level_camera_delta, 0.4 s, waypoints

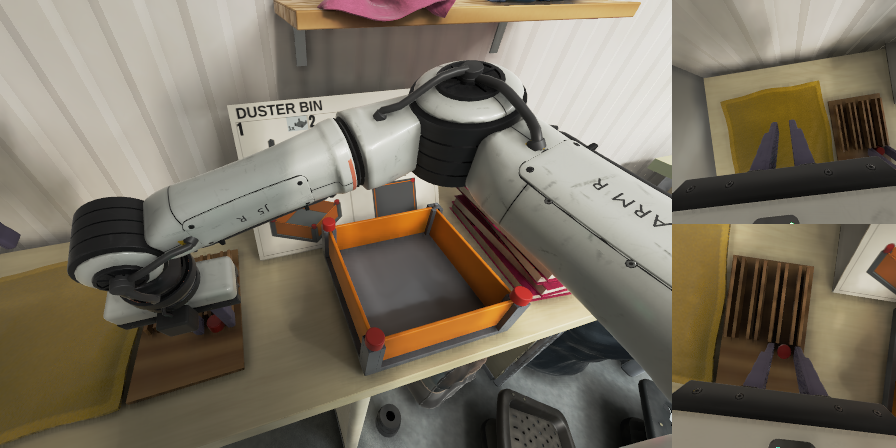R -196 412 221, -8 97 25, 96 0 28, 37. L -480 272 269, -7 97 24, 96 0 28, 20. Base. Head -15 42. Camera 437, 0 67 74, 100 0 0

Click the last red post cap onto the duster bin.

R500500500500500500494 L500500500 B500500500
